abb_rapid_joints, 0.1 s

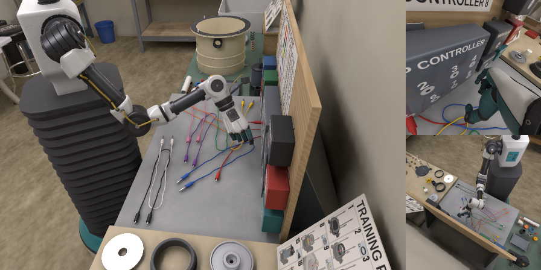R joints 23 14 86 -20 -90 93, 530 -421 901, 36 6 -93, -4 -100 -7, 37, tips 15 11 112, 15 82 114, 6 43 74, -10 40 66, -21 39 59. Torso joints 379. Base. Camera 123 -1119 1583, 25 73 -64, 93 -36 -5
MoveAbsJ [23.5,13.9,86.3,-20.0,-89.7,93.4], vmax, fine, tool0;
g_MoveTo 36.6;
Set_thumb [15.2,11.2,112.1];
Set_index [14.9,82.2,113.5];
Set_middle [6.3,43.3,73.9];
Set_ring [-9.6,40.1,65.9];
Set_little [-21.3,38.6,59.3];
Set_torso [379.4];
Set_base [0.0,0.0,0.0];

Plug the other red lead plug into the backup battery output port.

MoveAbsJ [12.7,25.7,97.9,-5.9,-85.7,83.1], vmax, fine, tool0;
g_MoveTo 36.7;
Set_thumb [15.1,11.4,111.8];
Set_index [14.8,82.8,112.8];
Set_middle [6.3,43.5,73.4];
Set_ring [-9.7,40.8,65.3];
Set_little [-20.7,38.7,58.6];
Set_base [0.2,0.0,0.0];
